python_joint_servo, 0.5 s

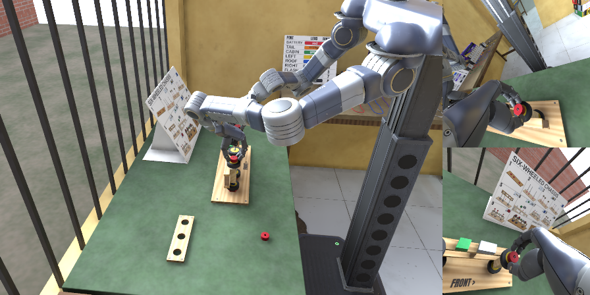R joints 35 36 -83 106 -1 -98 74, 466 -110 152, 2 -1 -100, 92 -39 3, 24, tips 15 27 124, 24 66 125, 6 66 125, -10 43 56, -22 42 51. L joints 23 73 -92 55 110 -97 -119, 466 118 151, -2 -1 -100, 87 49 -2, 24, tips 15 -27 124, 24 -66 125, 6 -66 125, -10 -42 56, -22 -42 51. Torso joints 680. Base. Camera 423 1048 776, 8 -84 -53, -99 -10 1
right.servo_j([0.613, 0.632, -1.457, 1.844, -0.017, -1.710, 1.283])
right.gripper.move(0.024)
right.move_thumb(0.015, 0.027, 0.124)
right.move_index(0.024, 0.066, 0.125)
right.move_middle(0.006, 0.066, 0.125)
right.move_ring(-0.010, 0.043, 0.056)
right.move_little(-0.022, 0.042, 0.051)
left.servo_j([0.399, 1.272, -1.607, 0.952, 1.928, -1.697, -2.076])
left.gripper.move(0.024)
left.move_thumb(0.015, -0.027, 0.124)
left.move_index(0.024, -0.066, 0.125)
left.move_middle(0.006, -0.066, 0.125)
left.move_ring(-0.010, -0.042, 0.056)
left.move_little(-0.022, -0.042, 0.051)
torso.move(0.680)
base.move(0.000, 0.000, 0.000)

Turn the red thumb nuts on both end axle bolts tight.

right.servo_j([1.017, 0.930, -1.694, 1.854, 0.747, -0.995, 0.277])
right.gripper.move(0.038)
right.move_thumb(0.015, 0.020, 0.124)
right.move_index(0.024, 0.073, 0.125)
right.move_middle(0.006, 0.073, 0.125)
right.move_ring(-0.010, 0.041, 0.061)
right.move_little(-0.021, 0.040, 0.058)
left.servo_j([0.826, 1.178, -1.646, 1.425, 1.794, -1.115, -1.156])
left.gripper.move(0.038)
left.move_thumb(0.015, -0.020, 0.124)
left.move_index(0.024, -0.073, 0.125)
left.move_middle(0.006, -0.073, 0.125)
left.move_ring(-0.010, -0.040, 0.062)
left.move_little(-0.021, -0.039, 0.058)
